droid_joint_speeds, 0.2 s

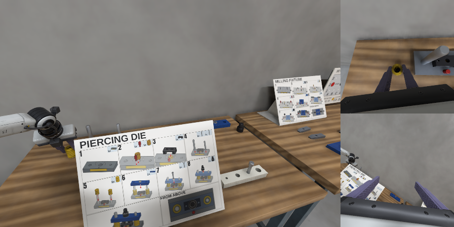R joints 66 47 2 139 -93 80 7, 371 -129 1395, 67 74 -7, 69 -59 42, 128. L joints 65 96 -81 87 -109 55 52, 399 714 925, 29 37 -88, 78 -63 0, 36. Torso joints 401. Base. Head 28 28. Camera 151 43 1398, 78 41 -47, 47 -88 0

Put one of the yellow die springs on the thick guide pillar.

[-0.01, 0.00, 0.02, 0.00, 0.01, 0.00, 0.00, 0.00, 0.11, 0.09, 0.23, 0.10, 0.04, 0.32, -0.11, 0.80, 0.000, 0.000, 0.000, 0.00, 0.00, 0.00]
